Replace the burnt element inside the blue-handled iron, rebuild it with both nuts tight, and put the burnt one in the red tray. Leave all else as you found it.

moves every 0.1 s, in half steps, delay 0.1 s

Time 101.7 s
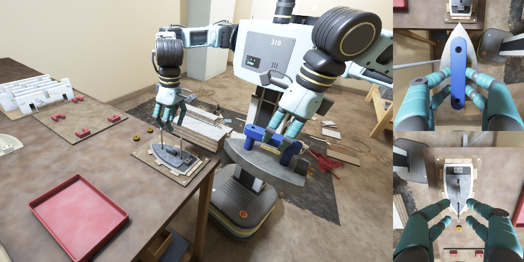C534 R482586386500600500444500417027t518478631i519522631m481522631r481478631e476535462 L548563339486598509556500583018t519517629i519482630m481482630r481517630e628530347

hold
hold
hold
R497498507 L497496507
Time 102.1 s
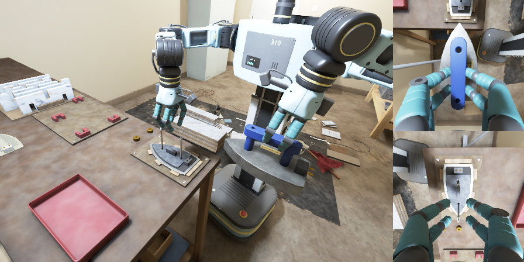C534 R483586386500600500444500417027t518478631i519522631m481522631r481478631e476535462 L548563339486599509556500583018t519517629i519482630m481482630r481517630e628530347

hold
hold
hold
hold
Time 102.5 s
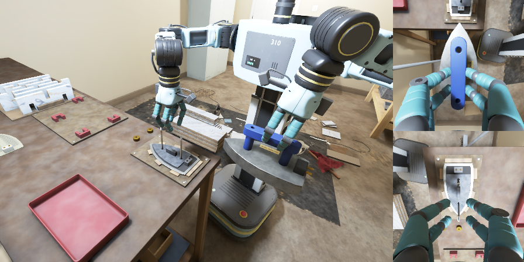C534 R482586386500600500444500417027t518478631i519522631m481522631r481478631e476535463 L547563339486599509556500583018t519517629i519482630m481482630r481517630e628530347

R500518503
R500538503e502512499
R501568504e502522499
R501586504
R502596503
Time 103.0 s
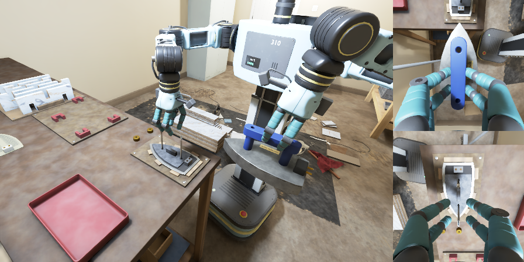C534 R482592386500600500445500417027t518478631i519522631m481522631r481478631e476537463 L548563339486599509556500583018t519517629i519482630m481482630r481517630e628531347

R502594503
R502582503 Lt500466480m500550453
R501566504498502501500
R500546503
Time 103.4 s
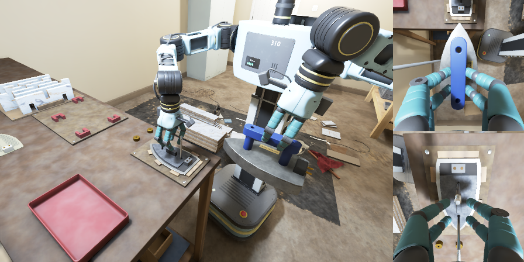C534 R482608386500600501444501417027t518478631i519522631m481522631r481478631e477544462 L547563339486599509556500583018t519517629i519482630m481482630r481517630e628531347

R502530503
R501516502
hold
R500500503
